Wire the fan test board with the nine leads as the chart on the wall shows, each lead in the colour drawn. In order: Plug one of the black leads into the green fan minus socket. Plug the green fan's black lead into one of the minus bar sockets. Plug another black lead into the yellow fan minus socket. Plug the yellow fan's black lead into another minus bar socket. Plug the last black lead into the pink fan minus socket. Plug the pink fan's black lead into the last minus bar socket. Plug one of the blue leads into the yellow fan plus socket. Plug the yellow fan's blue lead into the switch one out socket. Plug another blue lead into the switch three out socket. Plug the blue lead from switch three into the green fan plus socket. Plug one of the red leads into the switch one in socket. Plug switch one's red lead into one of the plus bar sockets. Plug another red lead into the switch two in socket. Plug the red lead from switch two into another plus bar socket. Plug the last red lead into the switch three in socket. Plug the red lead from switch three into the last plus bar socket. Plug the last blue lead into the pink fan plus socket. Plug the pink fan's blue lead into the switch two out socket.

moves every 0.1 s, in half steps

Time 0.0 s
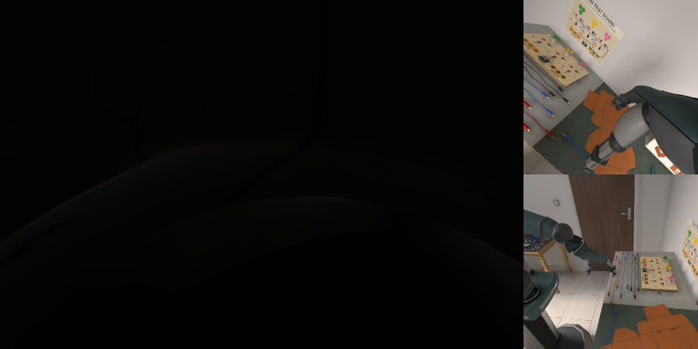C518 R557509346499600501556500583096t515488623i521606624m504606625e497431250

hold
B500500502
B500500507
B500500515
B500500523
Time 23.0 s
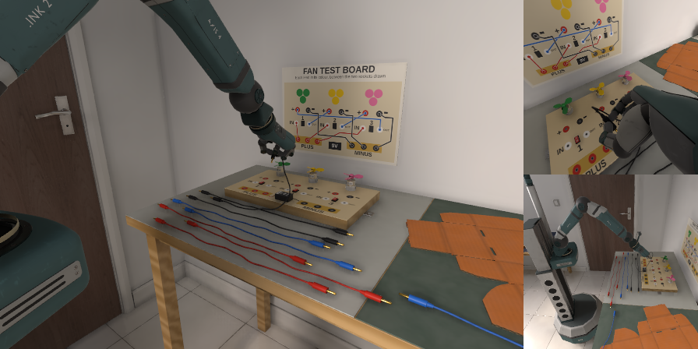C518 R508556465476575562596529503000t519536607i519556608m506545562e452454374

hold
hold
hold
hold
hold
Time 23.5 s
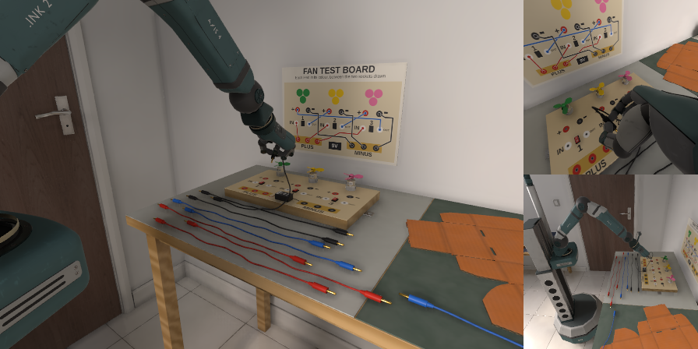C518 R508556465476575562596529503000t519536607i519556608m506545562e452454374

hold
hold
hold
R500498504508500494500
R497496514515498489500
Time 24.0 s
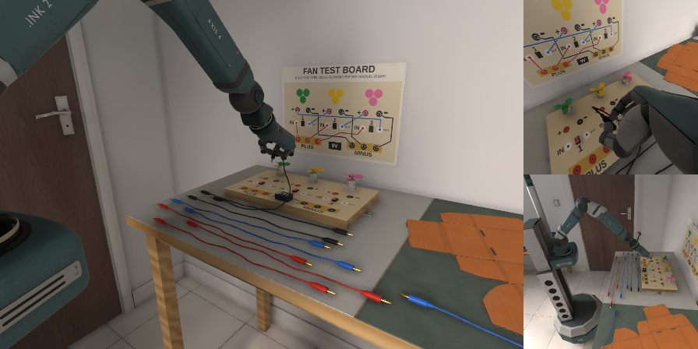C518 R508556465477574564596527504000t519536607i519556608m506545562e452454374

R493496534521496485500
R489498558527494483500
R486500579529492481500t500506497i502493495
R486502593529490481500
R484510597529490483500t500508496i502491494
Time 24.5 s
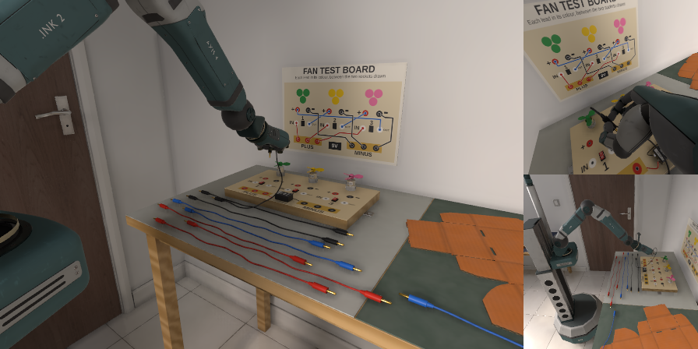C518 R506555482482561577598510514000t519536606i520556608m506545562e452461381

R484524589527492485500t500509496i501490494
R489550564520494491500t501511495i501489493
R494572540512496495500t501512494i500488492
R499582518t502513493i502486491
R502580506t502511494i503488492
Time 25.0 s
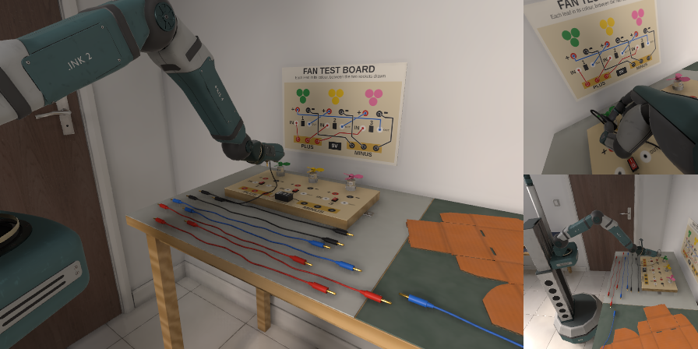C518 R503566497483551584598500520000t518536606i519556608m506545562e455480393

R516556501502502500500t501510495i502489493
R532528503502504500500t500505498i501493496
R536512504500504500500
R530506503500504500500
R518502501
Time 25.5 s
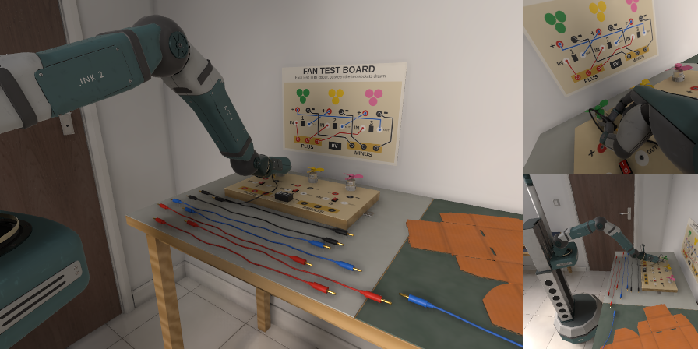C518 R510577498485550585598500517000t518536606i519556608m506545562e459489395

R508498500
hold
R502500500
hold
hold
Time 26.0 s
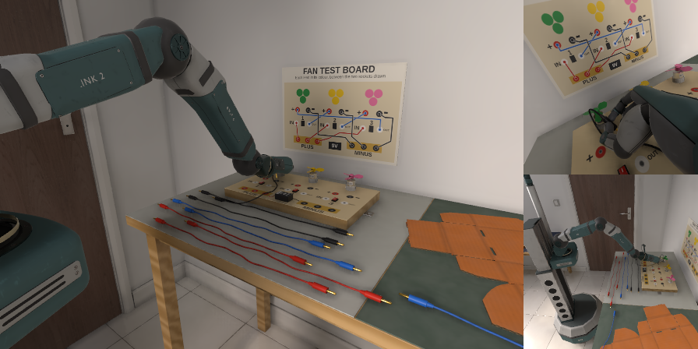C518 R511576498485550585599500517000t518536606i519556608m506545562e459489395

hold
hold
hold
hold
hold
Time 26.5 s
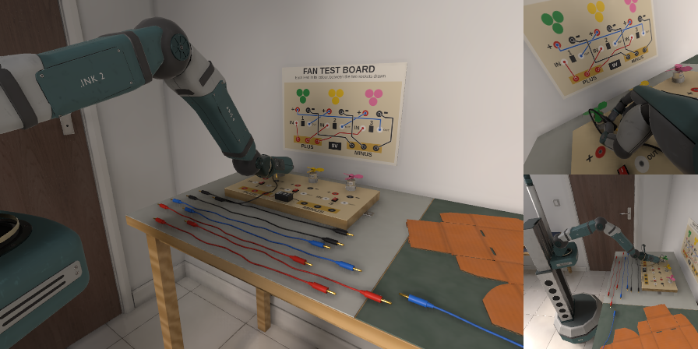C518 R511576498485550585599500517000t518536606i519556608m506545562e459489395

hold
hold
hold
hold
hold
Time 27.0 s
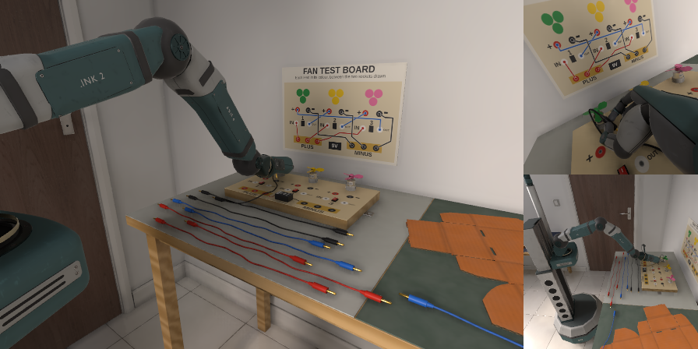C518 R511576498485550585599500517000t518536606i519556608m506545562e459489395

hold
hold
hold
hold
hold
